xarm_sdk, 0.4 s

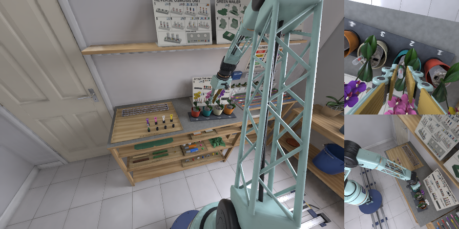R 800 -359 177, 17 0 -99, -5 100 0, 21. Camera 63 189 744, 74 -18 -65, -24 -97 0
arm.set_servo_cartesian([800.1, -358.6, 176.7, -179.8, 9.9, -177.2])
arm.set_gripper_position(100)

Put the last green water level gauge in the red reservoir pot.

arm.set_servo_cartesian([786.1, -304.4, 202.6, -179.8, 9.9, -177.2])
